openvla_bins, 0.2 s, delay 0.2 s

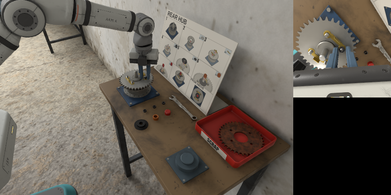R -7 -93 895, 4 76 65, 98 8 -16, 18. Base. Camera 605, -4 -76 -65

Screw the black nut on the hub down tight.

129 128 129 124 59 69 42 128 128 128
